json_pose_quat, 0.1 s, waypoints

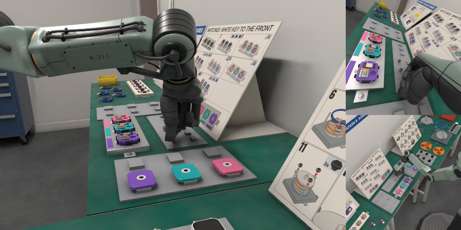R 635 137 814, -9 1 -100, 14 99 0, 0, tips 22 43 129, 24 68 131, 8 53 86, -13 49 77. Camera 709 -461 1050, -12 95 -28, 99 12 -3
{"arm": {"position": [0.635, 0.137, 0.814], "rotation": [0.044, -0.072, -0.996, -0.002], "gripper": 0.000, "thumb": [0.022, 0.043, 0.129], "index": [0.024, 0.068, 0.131], "middle": [0.008, 0.053, 0.086], "ring": [-0.013, 0.049, 0.077]}}

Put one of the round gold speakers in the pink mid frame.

{"arm": {"position": [0.622, 0.156, 0.834], "rotation": [0.047, -0.133, -0.990, 0.003], "thumb": [0.022, 0.045, 0.128], "index": [0.025, 0.068, 0.131], "middle": [0.008, 0.053, 0.085], "ring": [-0.013, 0.049, 0.075]}}
